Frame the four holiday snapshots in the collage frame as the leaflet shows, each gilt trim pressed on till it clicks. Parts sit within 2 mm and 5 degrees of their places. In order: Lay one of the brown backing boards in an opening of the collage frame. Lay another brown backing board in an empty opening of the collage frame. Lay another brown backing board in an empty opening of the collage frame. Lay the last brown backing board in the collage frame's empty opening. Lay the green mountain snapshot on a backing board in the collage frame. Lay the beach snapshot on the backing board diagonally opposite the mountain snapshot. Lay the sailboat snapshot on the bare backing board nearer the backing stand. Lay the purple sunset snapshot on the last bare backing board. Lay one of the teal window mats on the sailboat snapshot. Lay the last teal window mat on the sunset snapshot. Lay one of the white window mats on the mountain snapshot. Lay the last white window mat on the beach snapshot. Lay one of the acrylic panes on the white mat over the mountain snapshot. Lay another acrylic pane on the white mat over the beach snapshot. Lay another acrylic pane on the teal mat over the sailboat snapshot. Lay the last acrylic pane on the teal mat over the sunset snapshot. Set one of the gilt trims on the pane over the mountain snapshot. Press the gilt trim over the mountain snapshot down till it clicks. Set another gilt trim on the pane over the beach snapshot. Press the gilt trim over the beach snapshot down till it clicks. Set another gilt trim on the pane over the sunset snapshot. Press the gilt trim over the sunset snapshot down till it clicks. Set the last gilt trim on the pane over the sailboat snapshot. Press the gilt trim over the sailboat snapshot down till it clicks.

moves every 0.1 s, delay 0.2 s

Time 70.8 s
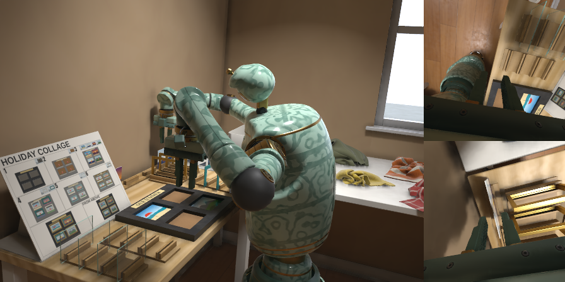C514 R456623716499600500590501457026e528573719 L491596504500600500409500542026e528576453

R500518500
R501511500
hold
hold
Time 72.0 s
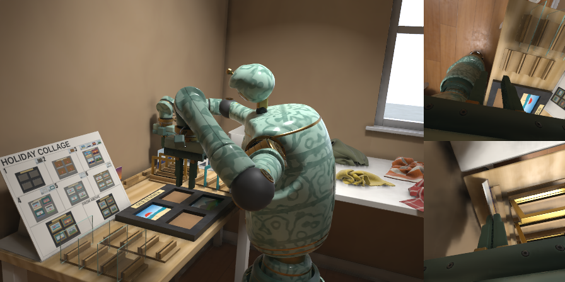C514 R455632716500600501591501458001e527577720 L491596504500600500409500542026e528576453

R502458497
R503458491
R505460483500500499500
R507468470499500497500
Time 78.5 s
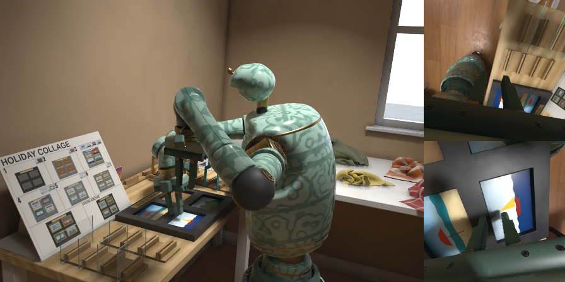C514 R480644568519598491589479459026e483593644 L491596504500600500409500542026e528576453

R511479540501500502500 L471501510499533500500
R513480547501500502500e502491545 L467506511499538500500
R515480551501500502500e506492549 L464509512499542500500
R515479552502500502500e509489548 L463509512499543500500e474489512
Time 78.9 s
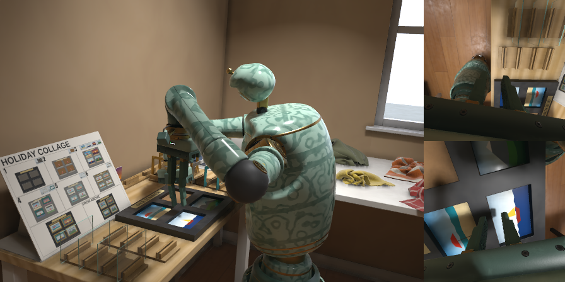C514 R483639578517598491589481459026e483590654 L484596506500600500424500565026e523571454

R516479552 L463508512499543500500
R516480552502500501500 L463509511499543500500
R515480552502500501500 L462509511500543501500
R516479552502499501500 L463509511500542501500
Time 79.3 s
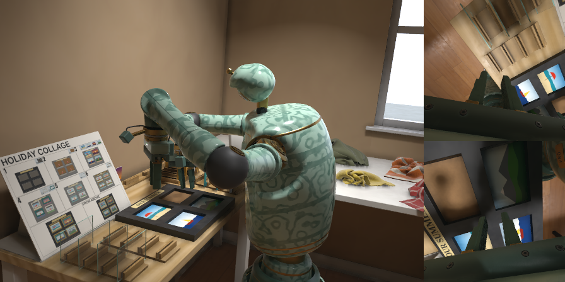C514 R489630599513599492590485459026e487586674 L468599511501600498475502597026e513566459

R516479552502499502500 L463509512499542501500
R516480552502500502500 L463509512499543501500
R515480552 L463509511499543501500
R515479551502500501500 L462508511500543501500
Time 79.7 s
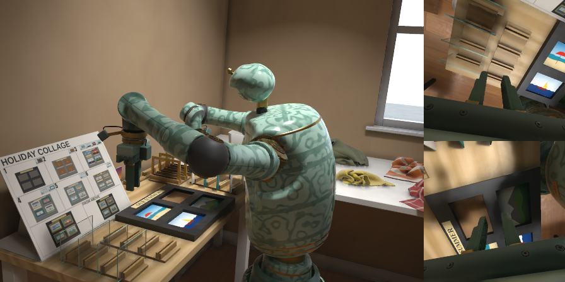C514 R495622620510599494590488459026e497580694 L453603516500600498535502594026e502563466

R516479551502500502500 L462508512500543501500
R516480552502500502500 L464509511499542502500
R516480552502500502500 L470507510499535502500
R516479551 L477505507500527501500
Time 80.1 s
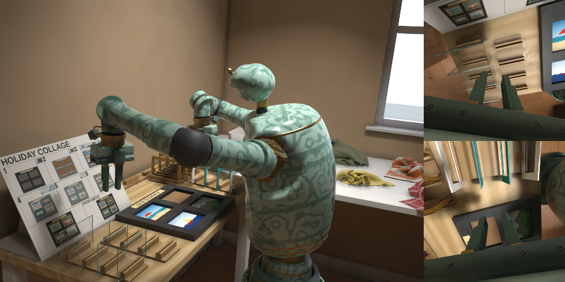C514 R501614641507600496591492458026e515574712 L437607521499600499583502556026e492560475

R516479551502499501500 L487502503500515501500
R515479551502500502500 L495501501500506501500
R515479552502500502500
R515480551502500502500
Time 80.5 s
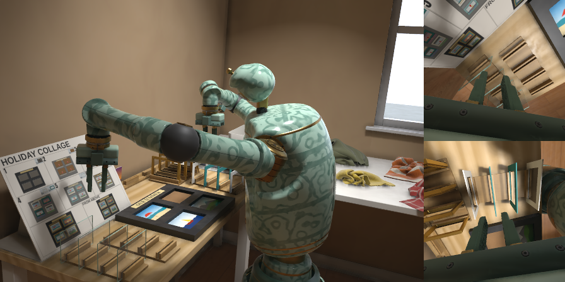C514 R507606663504600497591495458026e540572724 L427610524497600500598503519026e487560482

R513483543
R510487532501500501500
R506493518
hold
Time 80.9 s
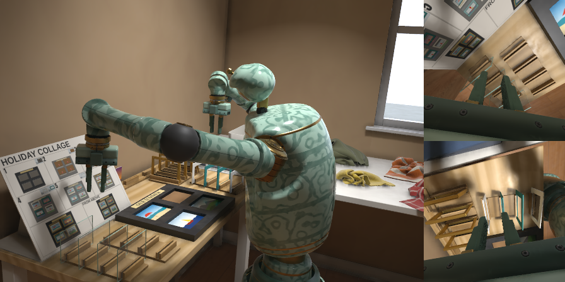C514 R513598683501600499591499458026e560575727 L427610524496600500598504518026e487560482

R501499501
hold
hold
hold
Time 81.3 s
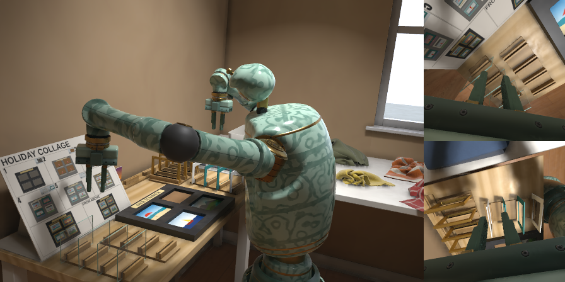C514 R515596687500600499591499458026e564577727 L427610524496600500598504518026e487560482

hold
B500500497
B497500488
B494500475
B491501462
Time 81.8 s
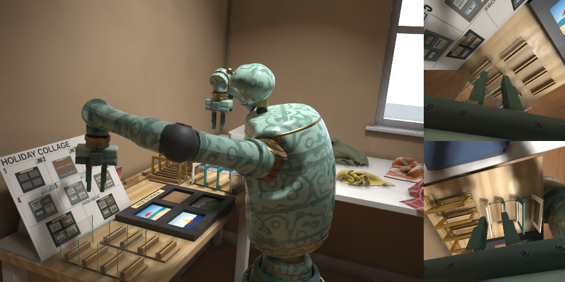C514 R515596688500600499591499458026e564577727 L426610525496600500598504518026e486560482

B489501450
B487501440
B485502432
B483502425
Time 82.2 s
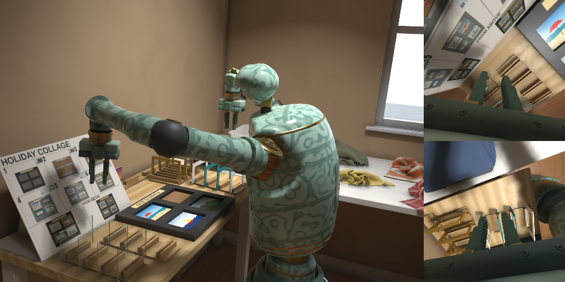C514 R532596694500600499585499447026e582577727 L424610544496600500600504506026e480560491

B482502422
B482502421
B482502423
B484501428
